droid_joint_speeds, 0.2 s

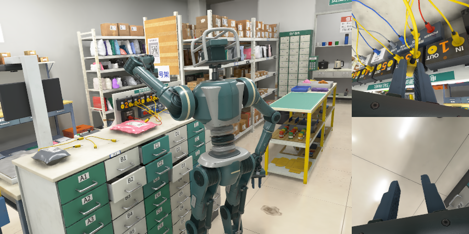R joints 2 56 -85 79 -164 25 -81, 92 -379 584, -1 -1 -100, 44 90 -1, 34. L joints 139 31 -123 84 119 -61 21, 577 138 1310, 50 -22 -84, 41 91 0, 13. Torso joints 487. Base. Camera -1089 857 1515, 85 -46 -24, -49 -87 -6

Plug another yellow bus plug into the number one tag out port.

[0.00, 0.02, 0.01, 0.03, -0.01, 0.01, 0.01, 0.69, -0.22, -0.50, -0.14, -0.14, -0.38, -0.30, 1.55, 1.00, -0.006, 0.000, 0.000, 0.00]
